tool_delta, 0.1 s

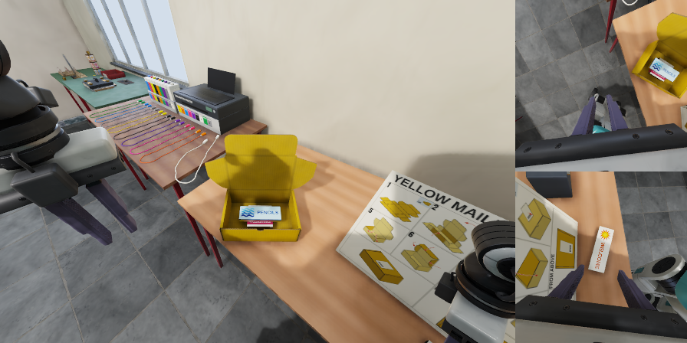R 371 471 16, 15 94 -31, -82 -6 -57, 80. L -240 272 151, 0 100 0, 80 0 60, 26. Base. Camera 574, 0 67 74, 100 0 0

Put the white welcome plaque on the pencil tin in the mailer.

R526502532500508511500 L500500500500500500500 B500500500
